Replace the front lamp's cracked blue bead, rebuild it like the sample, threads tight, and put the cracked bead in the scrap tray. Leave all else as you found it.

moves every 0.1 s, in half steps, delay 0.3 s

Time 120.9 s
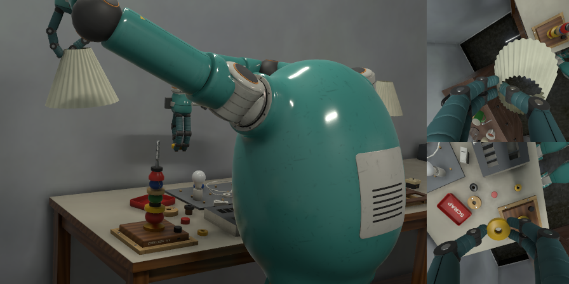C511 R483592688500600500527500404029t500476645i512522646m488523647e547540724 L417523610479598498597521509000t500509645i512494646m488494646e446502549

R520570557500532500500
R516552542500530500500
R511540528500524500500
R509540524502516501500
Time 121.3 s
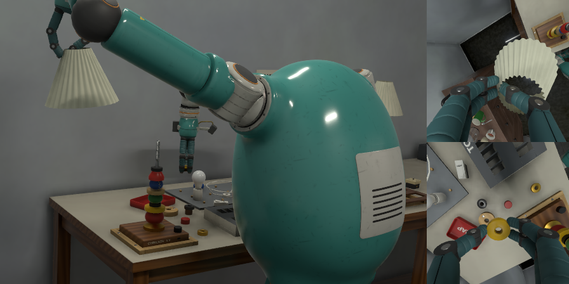C511 R489611702500600500500500400029t500476645i512522646m488523647e557550731 L416523610479598498597521509000t500509645i512494646m488494646e446503549

R509552524502510501500
R508564523
R505566516
R502554507
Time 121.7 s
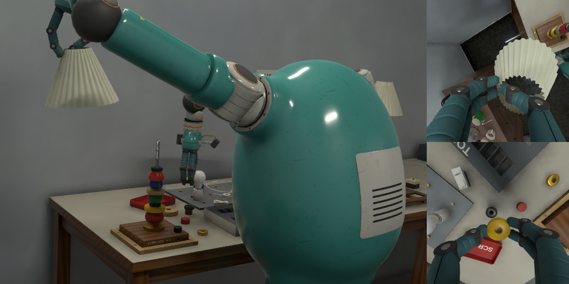C511 R491620709501600500483500401029t500476645i512522646m488523647e562556732 L417523610479598498597521509000t500509645i512494646m488494646e446503549

R500538500
R498524499
R500518500
R502516501
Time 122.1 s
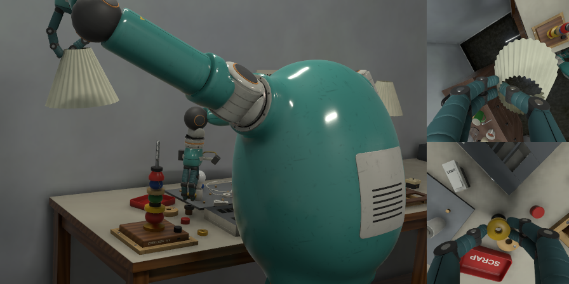C511 R493635714500600500480500402029t500476645i512522646m488523647e564562731 L416523610479598498597521509000t500509645i512494646m488494646e446503549

R500512500t500504499i500497499m500496499
R500506500t500501500i500499500m500499500
Rt500499500i500502500m500502500
Rt500497500i500503500m500503500
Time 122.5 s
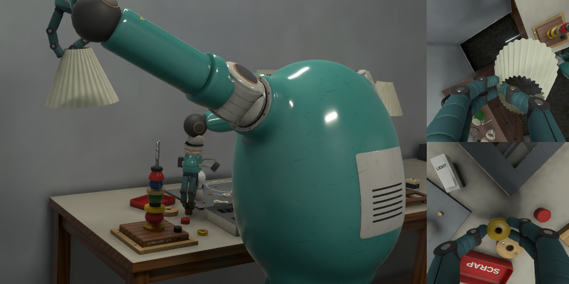C511 R493640713500600501480501402029t500476645i512522646m488523647e564565731 L417523610479598498597521509000t500509645i512494646m488494646e446503549

Rt500496500i500504500m500504500
Rt500495500i500505500m500505500
Rt500497500
Ri500503500
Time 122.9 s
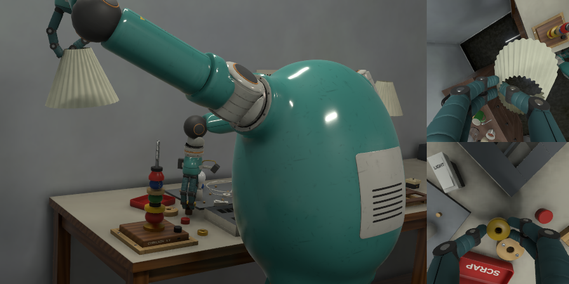C511 R493640713500600501480501402033t500474646i512524647m488525647e564565730 L417523610479598498597521509000t500509645i512494646m488494646e446503549

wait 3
Rm500499499
hold
hold
R500480500
R500458497e501472508 Li500505498
R497438488
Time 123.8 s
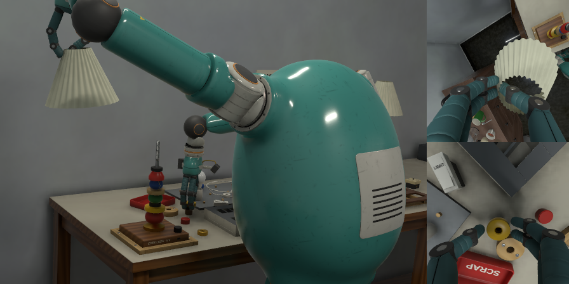C511 R493640713500600501480501402042t500470646i512529647m488529647e564565730 L416523610479598498597521509000t500509645i512494646m488494646e446503549

R495434476498498499500t500503500i500497500m500497500
R493448472498488499500t500504499m500498500
R493466475500476500500t500503500m500498500
R493472470500474500500t500503499i500498499m500498500
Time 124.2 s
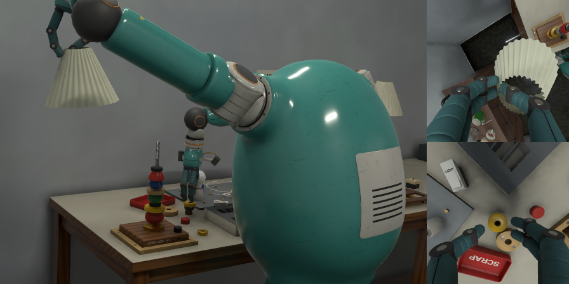C511 R493632712500600501480501402042t500470646i512529647m488529646e563561732 L417523610479598498597521509000t500509645i512494646m488494646e446502549

R490466460500474500500t500500501i500499500m500499500
R487458448500470500500t500499500
R486452438500464500500t500499500
R484448434500462500500
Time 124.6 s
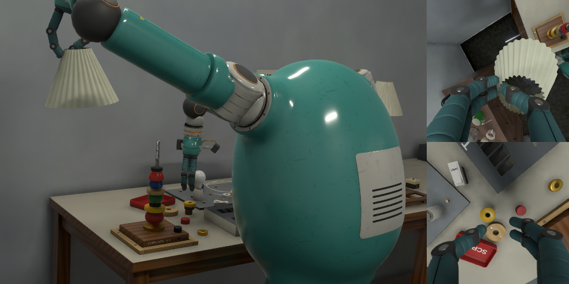C511 R491623706500600500494500400036t500473645i512526646m488526646e561556732 L416523610479598498597521509000t500509645i512494646m488494646e446503549

R483446435500462500500
R482446434500462500500
R483446435501464498500
R483446435501464498500
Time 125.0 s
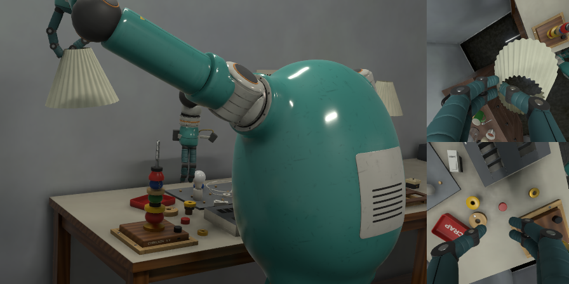C511 R488614696500600500516500401036t500473645i512526647m488526646e554552729 L416523610479598498597521509000t500509645i512494646m488494646e446502549

R485448436500464500500
R486456445500464500500
R489464454500468500500e472472474
R489472462498474499500
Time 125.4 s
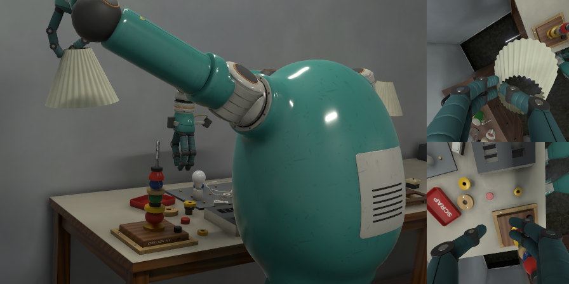C511 R484601680500600500546500411035t500473645i512526647m488526646e545545722 L416523610479598498597521509000t500509645i512494646m488494646e446502549

R485480464498480499500
R471488456500490500500
R459494447
R454504448
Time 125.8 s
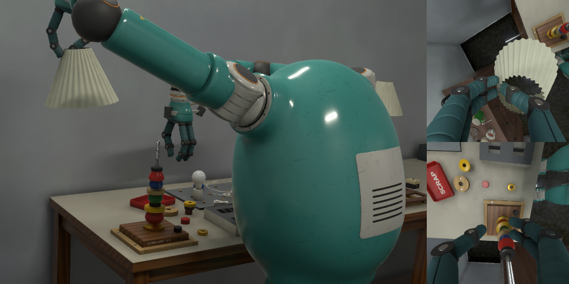C511 R482593670500600500564500423035t500473645i512526647m488526646e538540717 L417523610479598498597521509000t500509645i512494646m488494646e446502549

R458514456
R472526474
R488536489
R497534498
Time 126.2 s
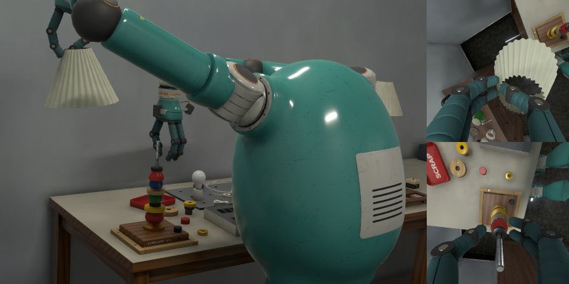C511 R473591659500600500569500428035t500473645i512526647m488526646e530539707 L416523610479598498597521509000t500509645i512494646m488494646e446502549

R500522500
R500510500
R500504500
hold
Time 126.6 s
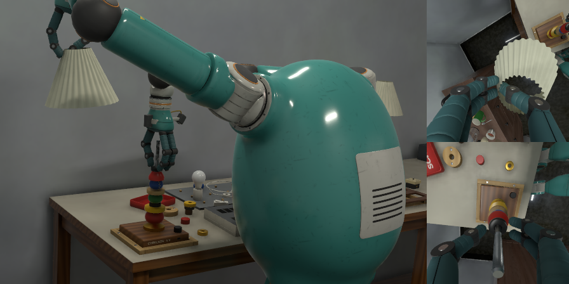C511 R470598655500600500569500427035t500473645i512526647m488526646e527542702 L417523610479598498597521509000t500509645i512494646m488494646e446502549

Rt500504500i500496500m500497500
Ri500495500m500496500
Rt500504500i500495500
Rt500504500i500495500m500496500
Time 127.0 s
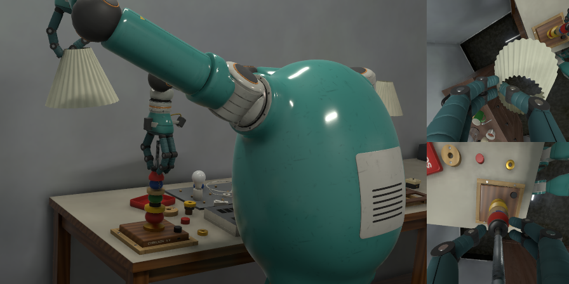C511 R470599655500600500569500427035t500473645i512525647m488526646e527543702 L417523610479598498597521509000t500509645i512494646m488494646e446502549

Rt500504500i500495500m500496500
Rt500504500i500495500m500496500
Rt500499500i500501500m500499500
Rt500503499i500497499m500499500
